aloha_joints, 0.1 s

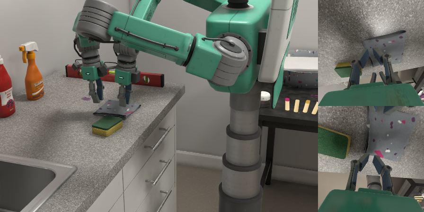R joints 119 -15 59 90 -63 -58 94, 408 108 970, 11 -4 -99, -7 -100 3, 13. L joints 112 17 56 90 -60 -66 -124, 513 106 970, -10 -3 -99, -6 -100 4, 13. Torso joints 353. Base. Camera -242 1584 1628, 31 -87 -39, -94 -33 -2
[1.958, 0.290, 0.973, 1.574, -1.054, -1.143, -2.171, 0.11, 2.083, -0.254, 1.027, 1.569, -1.106, -1.016, 1.633, 0.11, 0.353, 0.000, 0.000, 0.000]

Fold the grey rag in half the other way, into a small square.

[1.958, 0.289, 0.973, 1.573, -1.054, -1.143, -2.171, 0.11, 2.084, -0.246, 1.017, 1.587, -1.112, -1.003, 1.638, 0.11, 0.353, 0.000, 0.000, 0.000]
